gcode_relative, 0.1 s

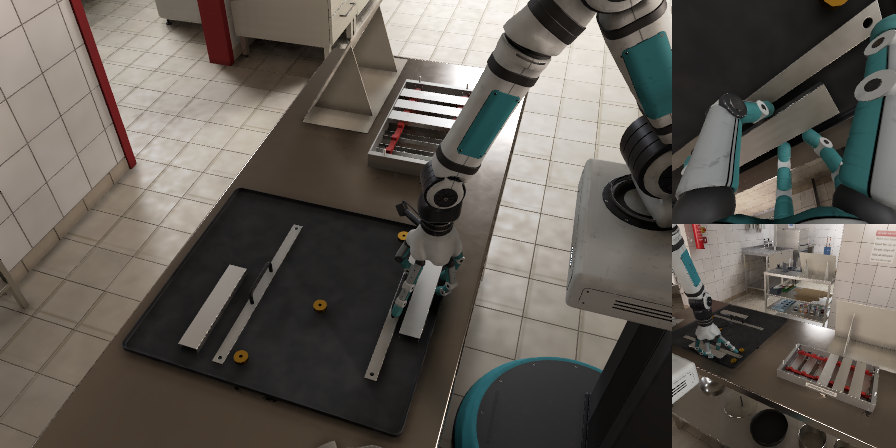R 407 117 23, 3 0 -100, -100 0 -3, 49, tips 0 -33 146, 113 -36 129, 19 26 146, -19 26 147, -113 -37 129. Base. Camera 278 907 933, 27 -67 -69, -94 -34 -4

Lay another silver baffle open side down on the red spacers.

G91 G1 X0.3 Y-0.3 Z-0.4 A0.0 B0.0 C0.0 S41.1
M100 (thumb) 0.0 4.1 -1.0
M100 (index) -3.0 0.9 2.9
M100 (middle) -2.6 -3.5 -2.0
M100 (ring) 2.0 -2.9 -0.9
M100 (little) 2.9 0.9 2.9
